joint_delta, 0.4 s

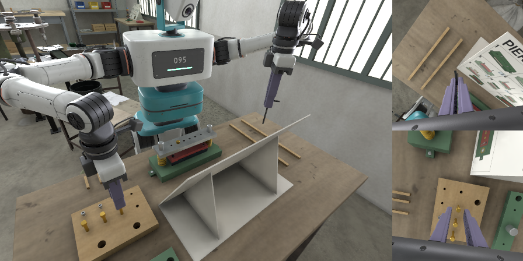R joints 100 58 -98 100 -84 91 -59, 466 -309 89, -1 0 -100, 98 17 -1, 29. L joints 117 47 -89 105 113 -104 -64, 411 212 239, 1 0 -100, 83 -56 1, 4. Torso joints 309. Base. Camera 836 -284 539, -72 38 -58, 44 90 4

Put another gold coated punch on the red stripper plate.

R503499487501495487501500 L499500499501499501500496 T501 B500500500
